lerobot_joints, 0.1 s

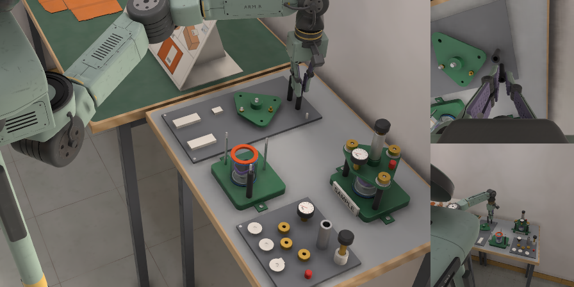R joints -33 103 87 68 -101 -97 -109, 846 -20 75, 0 0 -100, 96 -30 0, 11. Torso joints 591. Base. Camera 64 -927 1005, 37 62 -69, 86 -50 1
{"j1.pos": -33.2, "j2.pos": 103.4, "j3.pos": 87.0, "j4.pos": 68.4, "j5.pos": -101.3, "j6.pos": -97.5, "j7.pos": -109.1, "grip.pos": 9, "t1.pos": 590.9, "forward.pos": 0.0, "left.pos": 0.0, "turn_left.pos": 0.0}

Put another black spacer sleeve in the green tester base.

{"j1.pos": -32.9, "j2.pos": 104.4, "j3.pos": 86.1, "j4.pos": 67.4, "j5.pos": -101.7, "j6.pos": -98.9, "j7.pos": -108.7, "grip.pos": 7, "t1.pos": 590.9, "forward.pos": 0.0, "left.pos": 0.0, "turn_left.pos": 0.0}
